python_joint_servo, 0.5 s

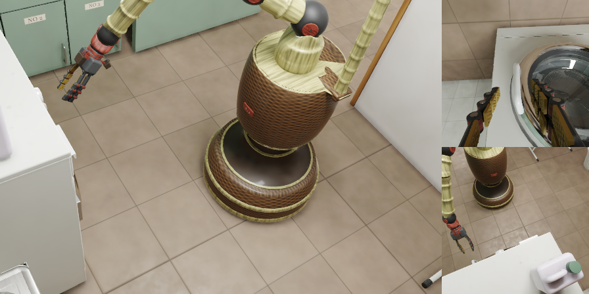R joints 38 67 3 78 -84 -25 54, 757 -413 528, 66 2 -75, -1 100 2, 55. Torso joints 16. Camera 1176 884 1912, -45 -45 -77, -82 55 16
arm.servo_j([0.658, 1.176, 0.044, 1.368, -1.473, -0.438, 0.935])
arm.gripper.move(0.055)
torso.move(0.016)

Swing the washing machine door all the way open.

arm.servo_j([0.670, 1.207, 0.009, 1.334, -1.624, -0.467, 1.019])
